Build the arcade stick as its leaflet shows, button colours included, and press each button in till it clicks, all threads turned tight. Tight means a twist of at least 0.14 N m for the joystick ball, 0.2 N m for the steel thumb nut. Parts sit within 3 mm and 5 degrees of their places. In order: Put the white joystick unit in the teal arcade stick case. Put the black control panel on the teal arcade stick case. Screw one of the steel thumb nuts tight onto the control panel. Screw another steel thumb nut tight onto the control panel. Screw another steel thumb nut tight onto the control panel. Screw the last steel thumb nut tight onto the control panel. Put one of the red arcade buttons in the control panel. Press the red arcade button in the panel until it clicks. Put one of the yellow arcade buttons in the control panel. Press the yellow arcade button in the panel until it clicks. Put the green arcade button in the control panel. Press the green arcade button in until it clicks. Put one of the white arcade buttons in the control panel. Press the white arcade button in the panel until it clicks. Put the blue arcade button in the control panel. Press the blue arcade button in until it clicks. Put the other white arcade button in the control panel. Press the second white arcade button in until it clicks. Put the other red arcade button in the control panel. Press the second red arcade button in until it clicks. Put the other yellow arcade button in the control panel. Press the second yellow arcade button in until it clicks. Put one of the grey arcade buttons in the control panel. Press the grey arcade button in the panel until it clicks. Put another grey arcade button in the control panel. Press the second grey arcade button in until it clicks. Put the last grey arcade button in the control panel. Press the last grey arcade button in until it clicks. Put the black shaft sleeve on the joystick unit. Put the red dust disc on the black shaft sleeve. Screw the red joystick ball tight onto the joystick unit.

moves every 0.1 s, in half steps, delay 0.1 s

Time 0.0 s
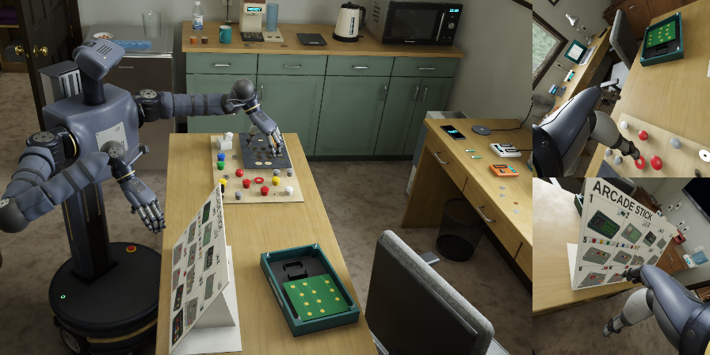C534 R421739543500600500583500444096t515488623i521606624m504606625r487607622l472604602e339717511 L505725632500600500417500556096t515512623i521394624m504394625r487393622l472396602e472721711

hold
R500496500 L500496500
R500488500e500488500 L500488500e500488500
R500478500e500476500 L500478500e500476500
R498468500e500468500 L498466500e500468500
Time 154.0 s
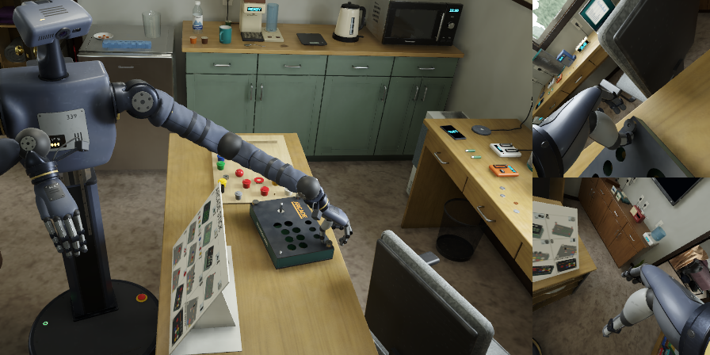C534 R395694469500600500564500423096t515488623i521606624m504606625r487607622l472604602e305669464 L568765561500600500400500497044t515484625i523426626m506426625r490460566l479461559e478709607

L526500506t501492499
L528500498t501491499
L525500487t503493499
L519502483t502497500
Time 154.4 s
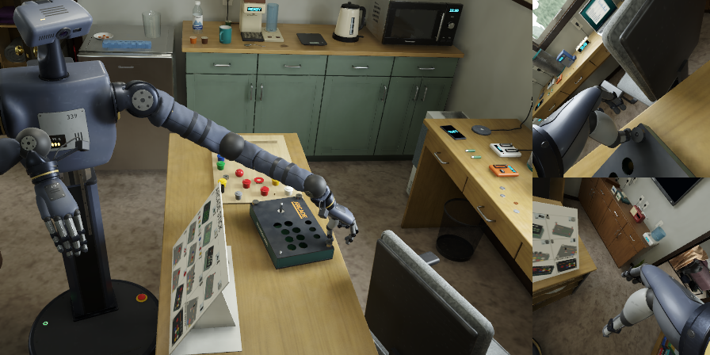C534 R395694469500600500564500423096t515488623i521606624m504606625r487607622l472604602e305669464 L573765562500600500400500497036t514477624i523426626m506426625r490460566l479461559e480707603

L511500479t501501500
L501498476t499504501
L491500477t499505501
L485500481t499504500
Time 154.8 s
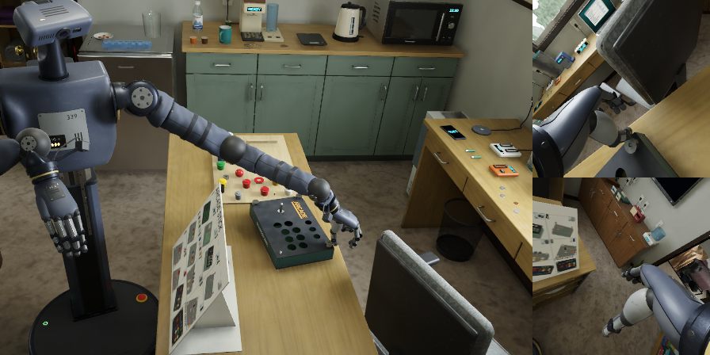C534 R395694469500600500564500423096t515488623i521606624m504606625r487607622l472604602e305669464 L575765557500600500400500497037t515478624i523426626m506426625r490460566l479461559e481706596

L479502487t500504500
L472502492t500506500
L470502502t500508501
L471500512t498510501
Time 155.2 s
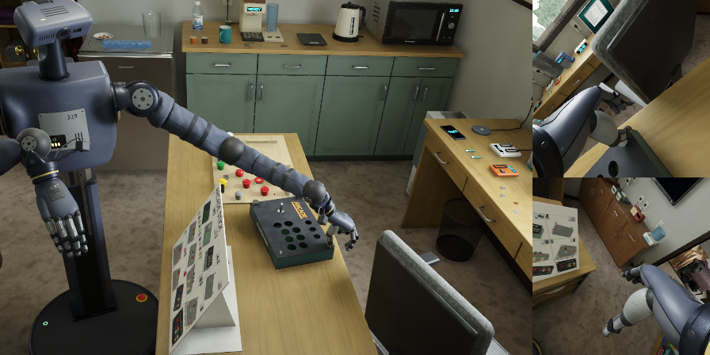C534 R395694469500600500564500423096t515488623i521606624m504606625r487607622l472604602e305669464 L571765554500600500400500497034t517475624i523426626m506426625r490460566l479461559e480708598

L479500523t496509501e495500542
L486500527t495507500
L496500526
L507500524t497500500
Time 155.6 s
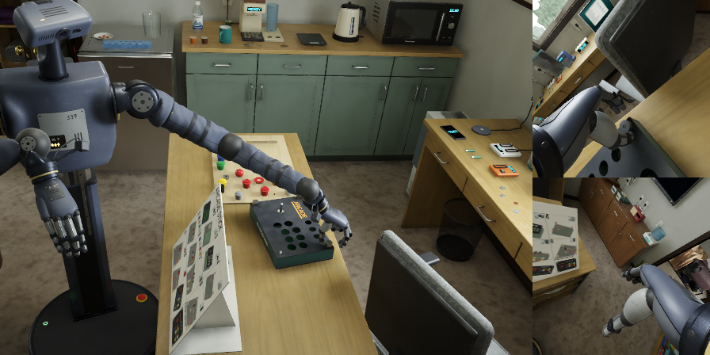C534 R395694469500600500564500423096t515488623i521606624m504606625r487607622l472604602e305669464 L567765558500600500400500497045t515485625i523426626m506426625r490460566l479461559e478709606

L515500519t500496500
L521500513t501495500
L526498506t502496500
L526500500t502496500
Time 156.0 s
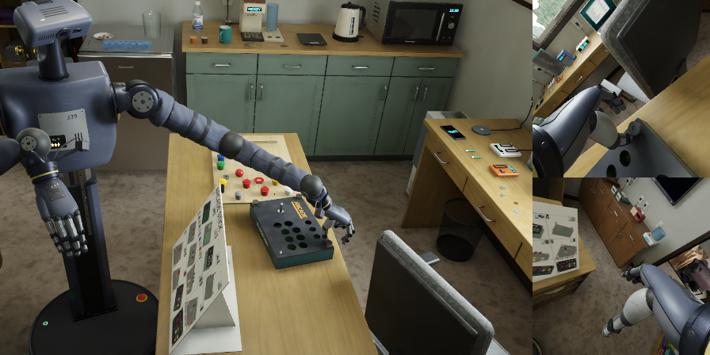C534 R395694469500600500564500423096t515488623i521606624m504606625r487607622l472604602e305669464 L571765562500600500400500497043t513484625i523426626m506426625r490460566l479461559e479708607

L525500489t503496500
L519500483t503497500
L509498477
L502500474
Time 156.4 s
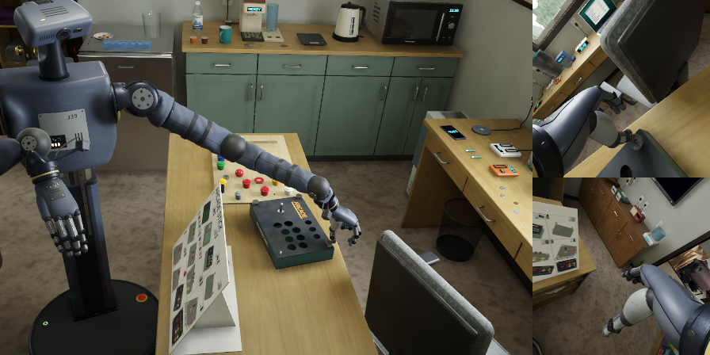C534 R395694469500600500564500423096t515488623i521606624m504606625r487607622l472604602e305669464 L575765560500600500400500497038t514479624i523426626m506426625r490460566l479461559e481706600

L491500475
L483500481t502502500
L477502489t501503500
L474502494t500505500
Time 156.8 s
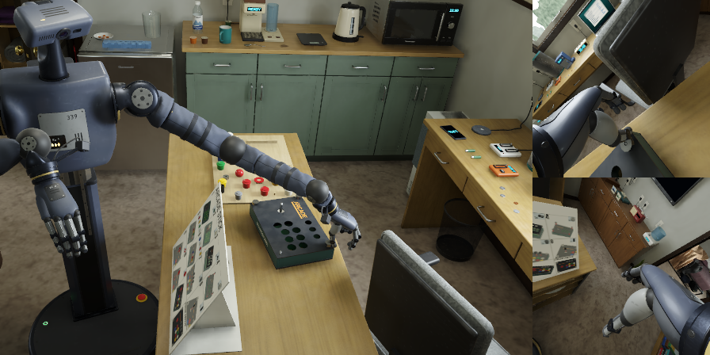C534 R395694469500600500564500423096t515488623i521606624m504606625r487607622l472604602e305669464 L573765555500600500400500497036t517476624i523426626m506426625r490460566l479461559e481707597

L474500502t498506500
L473500510t497507501
L479500521t496507501
L486500525t495506501
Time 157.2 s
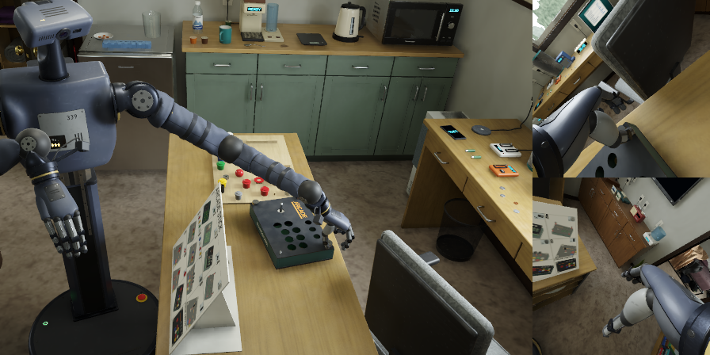C534 R395694469500600500564500423096t515488623i521606624m504606625r487607622l472604602e305669464 L568765555500600500400500497040t518481624i523426626m506426625r490460566l479461559e479709602

L496498528500492500500t495502500
L506498526498486500500
L515500523500484500500t500497500
L519500519500482500500t501496500
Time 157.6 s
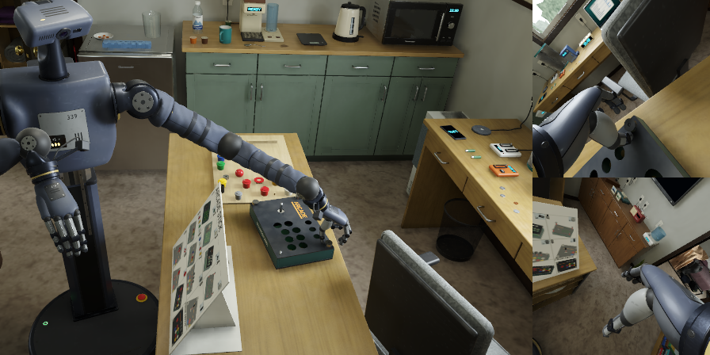C534 R395694469500600500564500423096t515488623i521606624m504606625r487607622l472604602e305669464 L568765561500600500400500491044t513485625i523426626m506426625r490460566l479461559e478709607

L521500511500482500500
L524498507500482500500t502496500
L522500499500482500500t503496499
L518500493500482500500
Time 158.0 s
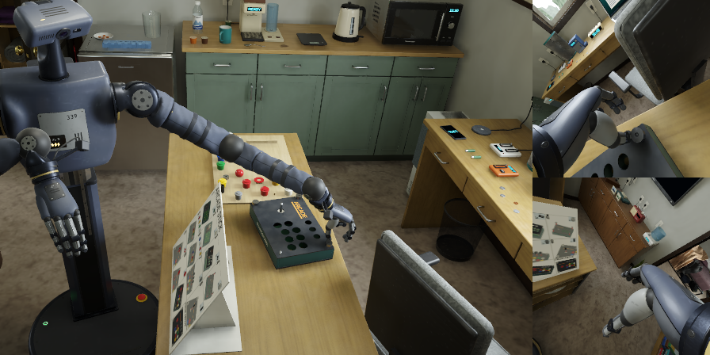C534 R395694469500600500564500423096t515488623i521606624m504606625r487607622l472604602e305669464 L573765564500600500403500477041t513481625i523426626m506426625r490460566l479461559e479708602

L513500485500482500500t503498499
L507500482500482500500t502500500
L497500482500482500500
L491500483502482500500t501502501
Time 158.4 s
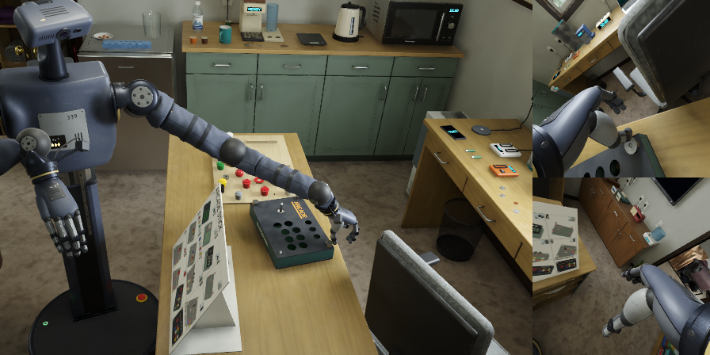C534 R395694469500600500564500423096t515488623i521606624m504606625r487607622l472604602e305669464 L575765561500600499406499465037t516478624i523426626m506426625r490460566l479461559e481706592

L485500485502482500500t500503501
L477500487500482498500t500505501
L471500488500482500500t499507501
L468498492500482500500
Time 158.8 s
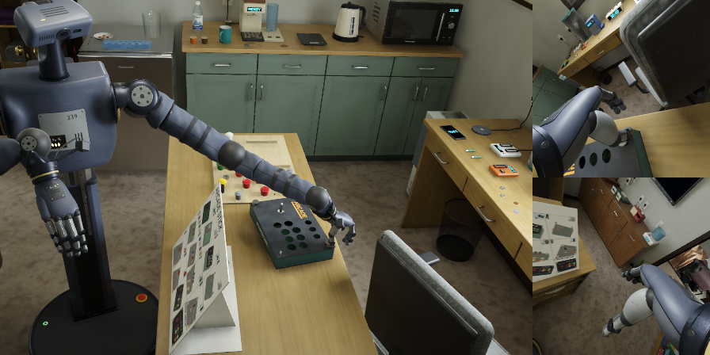C534 R395694469500600500564500423096t515488623i521606624m504606625r487607622l472604602e305669464 L572765558501600500412500453037t518477624i523426626m506426625r490460566l479461559e480707588

L464498502500482500500t496506500
L461498510500484500500t498501500
L475498511t499499500
Lt500498500
